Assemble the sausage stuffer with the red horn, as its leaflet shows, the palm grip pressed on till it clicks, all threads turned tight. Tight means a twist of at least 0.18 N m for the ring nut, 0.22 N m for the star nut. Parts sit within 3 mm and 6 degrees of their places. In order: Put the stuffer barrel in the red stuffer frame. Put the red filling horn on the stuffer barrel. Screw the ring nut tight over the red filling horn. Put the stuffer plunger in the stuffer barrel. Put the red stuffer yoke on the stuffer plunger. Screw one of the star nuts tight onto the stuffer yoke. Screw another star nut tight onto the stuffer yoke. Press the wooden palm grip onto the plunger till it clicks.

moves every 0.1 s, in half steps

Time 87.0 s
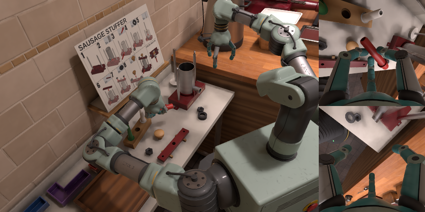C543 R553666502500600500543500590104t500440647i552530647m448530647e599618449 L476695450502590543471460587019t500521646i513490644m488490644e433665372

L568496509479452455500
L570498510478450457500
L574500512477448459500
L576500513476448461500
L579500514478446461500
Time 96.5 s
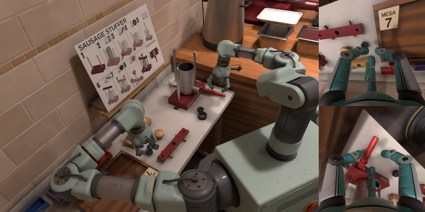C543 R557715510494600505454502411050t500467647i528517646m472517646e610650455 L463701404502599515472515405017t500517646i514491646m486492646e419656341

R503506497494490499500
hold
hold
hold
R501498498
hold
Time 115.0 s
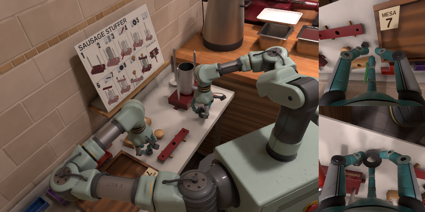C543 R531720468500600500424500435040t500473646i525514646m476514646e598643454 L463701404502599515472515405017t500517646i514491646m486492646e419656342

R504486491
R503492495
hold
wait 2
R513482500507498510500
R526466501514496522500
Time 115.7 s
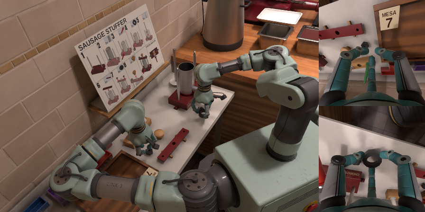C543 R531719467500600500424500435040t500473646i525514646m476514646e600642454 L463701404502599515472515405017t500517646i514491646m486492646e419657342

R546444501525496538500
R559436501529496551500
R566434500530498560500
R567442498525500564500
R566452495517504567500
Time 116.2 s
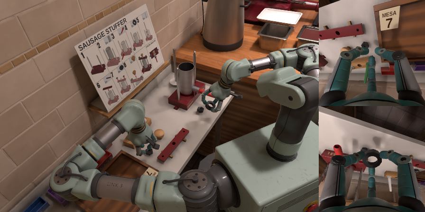C543 R542707468464591520428486432040t500473646i525514646m476514646e632643451 L464701404502599515472515405017t500517646i514491646m486492646e419657342

R565464497510508569500
R563476498503512570500
R560488499497514569500
R555498501489516567500
R549506503483518565500
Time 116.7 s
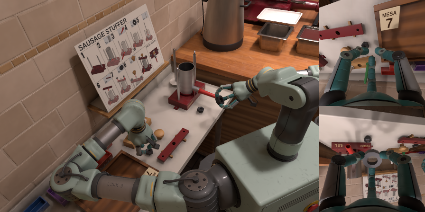C543 R552701468430566527436457437040t500473646i525514646m476514646e664657435 L464701404502599515472515405017t500517646i514491646m486492646e419657342

R541512506476520562500
R535518510472522560500
R527522513469522558500
R519526515465524557500m523488489
R513528519463526556500
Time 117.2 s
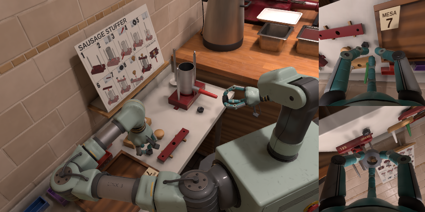C543 R560705471410532531457419460040t500473646i525514646m476514646e674665424 L464701404502599515472515405017t500517646i514491646m486492646e419657342

R504530524462528553500e494596471
R499532530463532551500e484608468
R493532534464534550500
R490530537466534546500
R486526535471532539500
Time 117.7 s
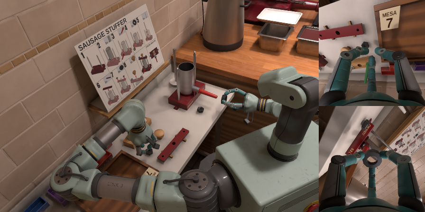C543 R560710477411510544484402488040t500473646i525514646m476514646e671686418 L464701404502599515472515405017t500517646i514491646m486492646e419657342

R486518531478526529500
R489514524484520521500
R493506515492512514500
R497504507494506508500
R497500501498504504500
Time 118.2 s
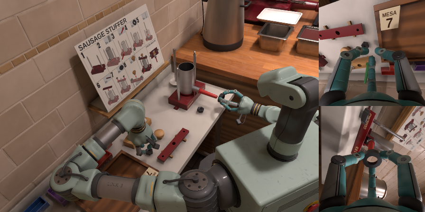C543 R558714484418500557502400503040t500473646i525514646m476514646e666696416 L464701404502599515472515405017t500517646i514491646m486492646e419657342

hold
hold
hold
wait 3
R499496497
hold
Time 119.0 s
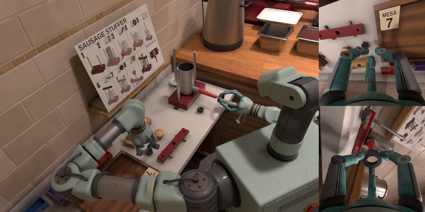C543 R558714484418500558503400504040t500473646i525514646m476514646e665697416 L464701404502599515472515405017t500517646i514491646m486492646e419657342

hold
R499496497
hold
hold
R491500505500498500500
R483504514500496500500
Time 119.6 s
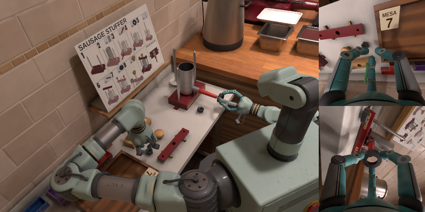C543 R557714484418500557503400504040t500473646i525514646m476514646e665697417 L464701404502599515472515405017t500517646i514491646m486492646e419657342

R475504521
R469502523
R461498528
R450496532
R443494538
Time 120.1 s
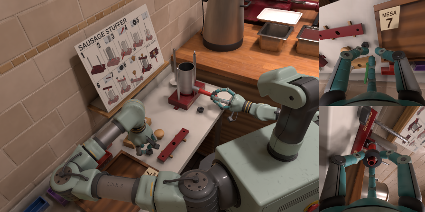C543 R549715491417500556503400504040t500473646i525514646m476514646e657700420 L464701404502599515472515405017t500517646i514491646m486492646e419657342

R440494540
R442494539
R448494538
R458494529
R468496521
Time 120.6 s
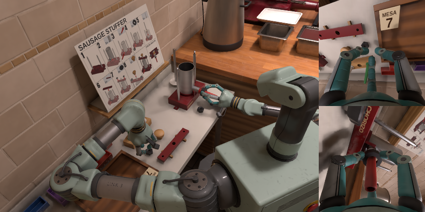C543 R537714499417500556503400504040t500473646i525514646m476514646e645703427 L463701404502599515472515405017t500517646i514491646m486492646e419656342

R475496515
R479496512m522487489
R485496509
R488496508
hold
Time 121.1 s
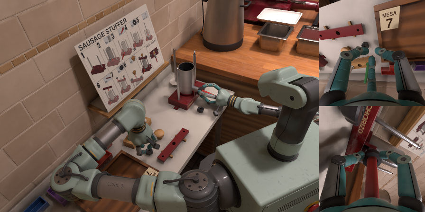C543 R534715501417500556503400504040t500473646i525514645m476514646e641703429 L464701404502599515472515405017t500517646i514491646m486492646e419656342

hold
hold
R495496502485500509500
R495496502468500521500
R493496501440500539500
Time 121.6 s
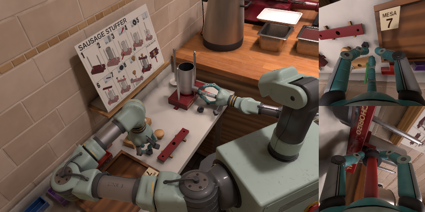C543 R534715501417500556507401511040t500473646i525513645m476514646e640704429 L464701404502599515472515405017t500517646i514491646m486492646e419657342

R493496501420502554500
R493496501399502566500
R493496501389502574500
R493496501382500580500i477489490
R493498501379500581500
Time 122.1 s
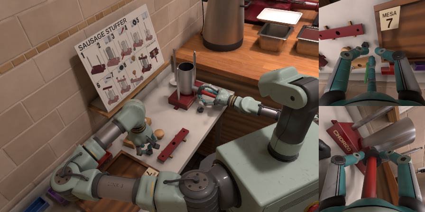C543 R534714501417500556549453573040t500473646i524514645m475513646e639708426 L464701404502599515472515405017t500517646i514491646m486492646e419657342

R494498499377500582500
R494496499377500580500
R494496499377500580500
R494496499377500580500
R494496499377500580500
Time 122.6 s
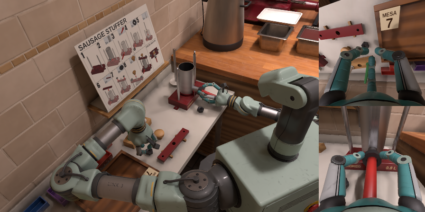C543 R534714501418500557547555569040t500473646i524514645m475513646e638709425 L464701404502599515472515405017t500517646i514491646m486492646e419657342

R494496499379500581500
R494496499379498581500i479487490
R494496499378498583500
R494496499378498583500
R494496499379498581500m524489488
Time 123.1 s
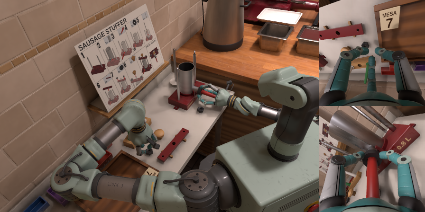C543 R534714501418500557496600494040t500473646i524514645m475513646e638710424 L464701404502599515472515405017t500517646i514491646m486492646e419657342

R494496499390498573500
R494496499405498564500
R496496500426498550500
R494496499445498539500
R494496499464498525500
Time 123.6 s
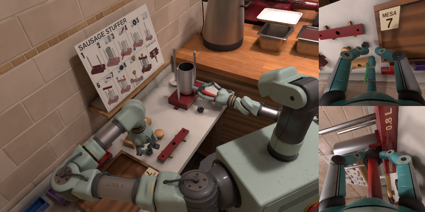C543 R534714501418500557460570441040t500473646i524514645m476514646e638709425 L464701404502599515472515405017t500517646i514491646m486492646e419657342

R494496499477498516500
hold
R494496499494498504500
hold
hold
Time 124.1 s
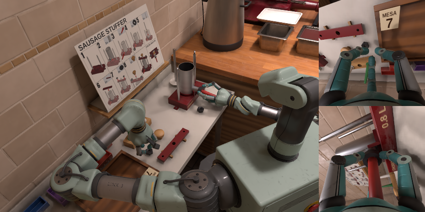C543 R534714501417501556457563436040t500473646i524514645m476514646e638709425 L464701404502599515472515405017t500517646i514491646m486492646e419657342

hold
R495496497505498498500t500509497i489494496m512493495
R495496497511498494500t500501500i499500500m501500500
R494496499522500486500t500498500i501500500m499501500
R494496499534500478500t500497500i502501500m498502500
R496496498557500462500t500497500i503501500m498502500
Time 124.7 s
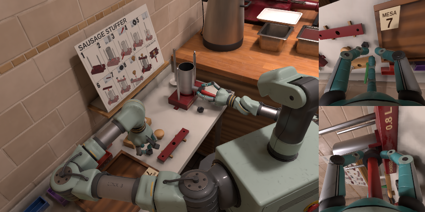C543 R534714501417501557461572443045t500470646i527515645m473515646e638709425 L464701404502599515472515405017t500517646i514491646m486492646e419657342

R498498499579500448500t500497500i503501500m497502500
R503498499598500435500
R503498499605500429500
R503498499611500426500t500498500m498501500
R502498501611500426500i501501501e498490508
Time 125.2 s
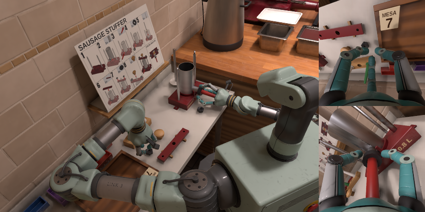C543 R533714502418500557509599513052t500466646i529516645m470517647e638708426 L463701404502599515472515405017t500517646i514491646m486492646e419656342

R500498500611500426500t500498500
R500496500614500425500i501501501
R501496498618500420500
R501496498612500424500
R501494498612500424500
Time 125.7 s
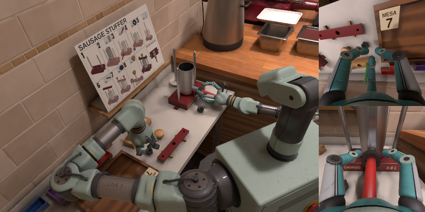C543 R534715502418500557549549572055t500465646i531518646m469518647e640704429 L464701404502599515472515405017t500517646i514491646m486492646e419656342

R500496496611500426500e505466527
R502494496612500424500
R500496496611500426500
R501496498612500424500
R501498498612500424500
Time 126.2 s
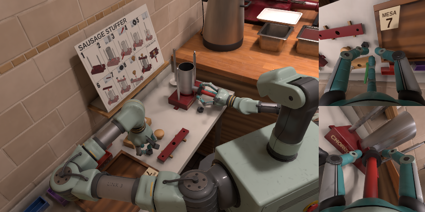C543 R533714502418500557547445569055t500465646i531518646m469518647e641698433 L463701404502599515472515405017t500517646i514491646m486492646e419657342

R501496498612500424500
R501496498609500427500e496480514
R499496497596500434500
R501496498580502446500
R500496496551502466500
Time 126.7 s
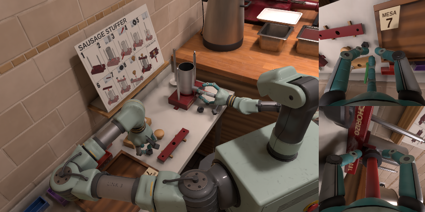C543 R533714502418500557507401510055t500465646i531518646m469518647e641694435 L464701404502599515472515405017t500517646i514491646m486492646e419656342

R502496496525500483500
hold
R501496498
hold
Rt500503500i497498500m504498500
R502496496t500511500i490494500m510494500
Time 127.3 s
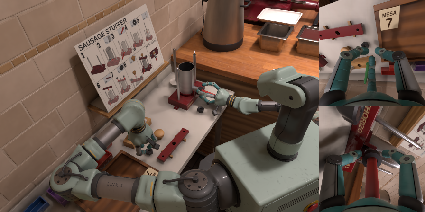C543 R533714502418500557503400503054t500465646i530517646m470517647e641694436 L464701404502599515472515405017t500517646i514491646m486492646e419656342

R503496497497500501500
R503496497487500509500t500503499i495497498m506497498
R503496497468500521500t500509496i487492494m513493494
R501496498445500539500t500517492i478488488m521488488
R502496496420500554500t500518492i477488488m520487488
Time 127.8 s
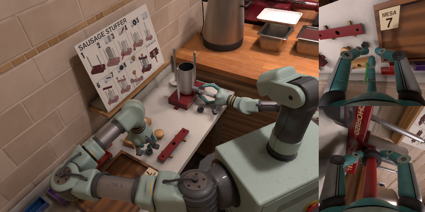C543 R534714502418500557513403519042t500470646i526514646m477514646e641694435 L463701404502599515472515405017t500517646i514491646m486492646e419656342

R502496496404500566500t500517493m519487490
R502496496394500572500
R503496497390500577500
R504496495387500578500i478489490
R504496495385500577500
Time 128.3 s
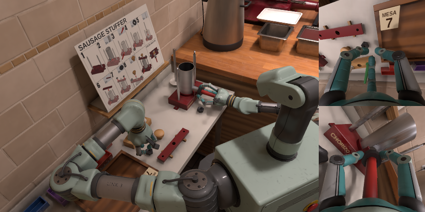C543 R533714502418500557549450571041t500470646i525513645m476513646e641698433 L463701404502599515472515405017t500517646i514491646m486492646e419656342

R502494496385500577500
R502494496387500578500
R502494496388500576500
R502494496388500576500
R502494496388500576500
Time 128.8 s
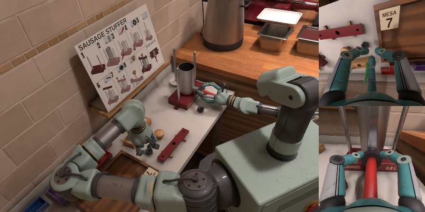C543 R534715502418500557550547573041t500470646i525514645m476513646e640704429 L463701404502599515472515405017t500517646i514491646m486492646e419656342

R502494496387500578500
R502494496387500578500
R501494498387500578500
R501494498388500576500i480487490m521487489
R501494498388500576500
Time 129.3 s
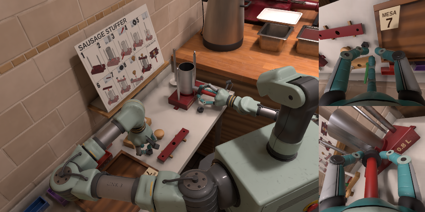C543 R534714502418500557504600506041t500471645i524514645m476514646e638709425 L463701404502599515472515405017t500517646i514491646m486492646e419656342

R501494498391500575500
R501496498403500568500
R501496498420500554500
R501496498449500534500
hold
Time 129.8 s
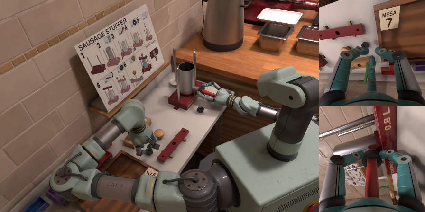C543 R534714502418500557459569441041t500471645i525514646m476514646e638709425 L464701404502599515472515405017t500517646i514491646m486492646e419656342

hold
hold
R501496498506500496500t500513495i484491493m515490492
R501496498512500492500t500504499i494497498m505496498
R501496498522500486500t500499500i501500500m499500500
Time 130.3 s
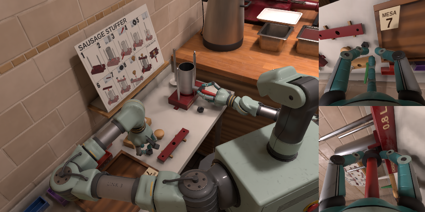C543 R534714502418500557457565438041t500471646i525514646m476514646e638709425 L463701404502599515472515405017t500517646i514491646m486492646e419656342

R501496498534498478500t500498500i502500500m499501500
R501496498555498461500t500497500i503501500m498502500
R501498498577500447500t500497500m497502500
R500498500595500436500i502500500
R499498497605500429500t500499500m497502500
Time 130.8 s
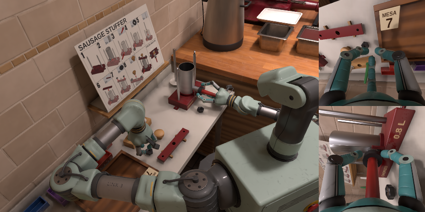C543 R534714502418500557481595473050t500466646i529516646m472516646e638709425 L464701404502599515472515405017t500517646i514491646m486492646e419656342

R501498498609500425500t500499500i501501500m497501500
R500496500611500426500i501502500m498501500e503482517
R500496500611500426500t500498500
R499498497612500424500i501501500
R499496497615500423500t500499501m499500500
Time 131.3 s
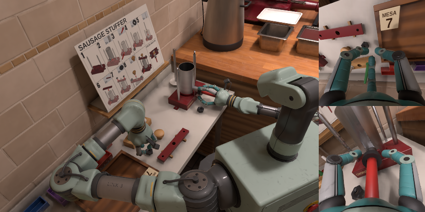C543 R534714502418500557534579550055t500464646i530518646m470518647e640705428 L464701404502599515472515405017t500517646i514491646m486492646e419657342

R499494497612500424500e504464526
R499496497611500426500
R499496497611502426500e501470522
R499496497611502426500
R501496498610502423500
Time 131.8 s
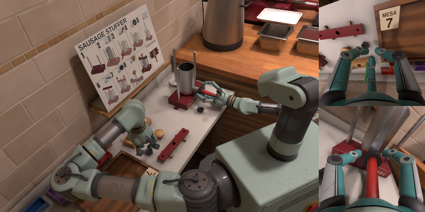C543 R534714502418499557557491582055t500464647i531518646m469518647e641698433 L464701404502599515472515405017t500517646i514491646m486492646e419657342

R501496498610500423500
R499496497610500423500
R499496497612500424500
R499496497609500427500
R500496500598500435500
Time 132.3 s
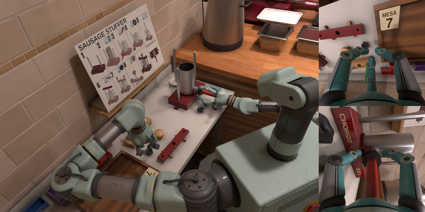C543 R534714502418500557532417546055t500464647i531518646m469518647e641694435 L464701404502599515472515405017t500517646i514491646m486492646e419657342

R500496500581500445500
R501498498552500464500
hold
R499496497
hold
